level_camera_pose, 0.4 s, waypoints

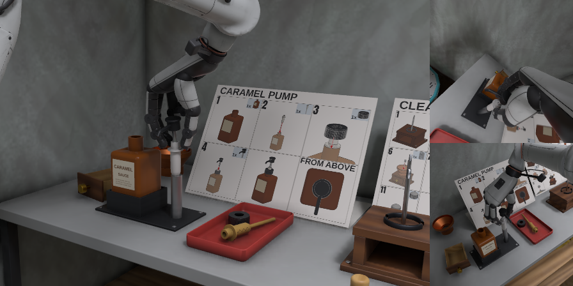R -79 220 1018, 5 100 6, -84 1 54, 28, tips 21 42 176, 34 91 178, 9 91 178, -14 57 91, -31 56 83. Camera 400, 0 22 98, 100 -2 0
R480555505505600506416501554028t500500500i500500500m500500500r500500500l500500500

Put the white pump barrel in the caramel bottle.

R480555504505600506416501554013t500506500i500491500m500491500r500500503l501500501
